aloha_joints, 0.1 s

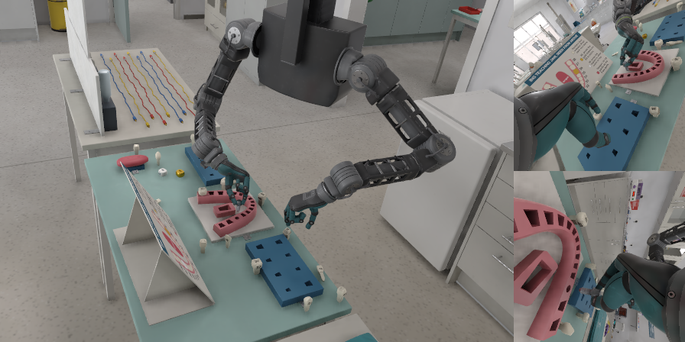R joints 4 24 -37 108 -107 58 50, 386 37 112, 56 59 -58, -74 67 -2, 5, tips 16 32 124, 16 58 126, 7 45 63, -10 43 56. L joints -5 59 -9 118 77 -61 -36, 419 280 170, 1 0 -100, -51 86 -1, 28, tips 15 -17 124, 15 -77 125, 6 -44 74, -10 -40 66. Torso joints 466. Base. Camera 1443 750 1082, -71 -44 -55, -58 81 9
[-0.089, 1.025, -0.157, 2.063, 1.335, -1.064, -0.627, 0.29, 0.015, -0.017, 0.124, 0.015, -0.077, 0.125, 0.006, -0.044, 0.074, -0.010, -0.040, 0.066, 0.071, 0.424, -0.654, 1.877, -1.868, 1.011, 0.869, 0.05, 0.016, 0.032, 0.124, 0.016, 0.058, 0.126, 0.007, 0.045, 0.063, -0.010, 0.043, 0.056, 0.466, 0.000, 0.000, 0.000]

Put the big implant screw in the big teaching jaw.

[-0.090, 1.025, -0.157, 2.063, 1.337, -1.064, -0.628, 0.30, 0.015, -0.017, 0.124, 0.015, -0.076, 0.125, 0.006, -0.044, 0.075, -0.010, -0.040, 0.066, 0.060, 0.412, -0.659, 1.828, -1.845, 0.984, 0.802, 0.00, 0.017, 0.041, 0.121, 0.018, 0.048, 0.122, 0.007, 0.045, 0.063, -0.010, 0.043, 0.056, 0.466, 0.000, 0.000, 0.000]
